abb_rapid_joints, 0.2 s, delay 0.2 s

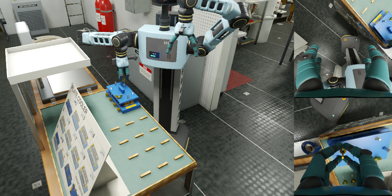R joints 103 56 -85 131 -75 97 -141, 341 -160 127, 0 0 -100, 79 62 0, 0, tips 19 -8 130, 19 7 131, -19 7 131, -19 -8 131. L joints 157 39 -118 97 -40 104 -39, 372 176 341, 0 0 -100, 0 -100 0, 112, tips 19 66 131, 19 -66 131, -19 -66 131, -19 66 131. Torso joints 625. Base. Camera 1299 331 710, -78 -28 -56, -33 94 -2
T_ROB_R: MoveAbsJ [102.5,55.8,-84.8,131.3,-74.6,96.9,-141.4], vmax, fine, tool0;
T_ROB_R: g_MoveTo 0.0;
T_ROB_R: Set_thumb [18.9,-7.7,130.5];
T_ROB_R: Set_index [18.6,7.1,131.1];
T_ROB_R: Set_middle [-18.6,6.8,130.6];
T_ROB_R: Set_ring [-18.6,-8.0,130.8];
T_ROB_L: MoveAbsJ [156.8,39.0,-118.2,96.6,-39.7,103.9,-39.2], vmax, fine, tool0;
T_ROB_L: g_MoveTo 111.7;
T_ROB_L: Set_thumb [18.6,66.1,131.0];
T_ROB_L: Set_index [18.6,-66.1,131.0];
T_ROB_L: Set_middle [-18.6,-66.1,131.0];
T_ROB_L: Set_ring [-18.6,66.1,131.0];
Set_torso [625.0];
Set_base [0.0,0.0,0.0];

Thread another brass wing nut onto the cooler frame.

T_ROB_R: MoveAbsJ [100.5,55.9,-84.4,131.5,-76.2,96.6,-154.6], vmax, fine, tool0;
T_ROB_R: Set_thumb [19.0,2.4,125.7];
T_ROB_R: Set_index [18.6,-9.0,123.1];
T_ROB_R: Set_middle [-18.6,-8.8,122.0];
T_ROB_R: Set_ring [-18.6,8.0,122.9];
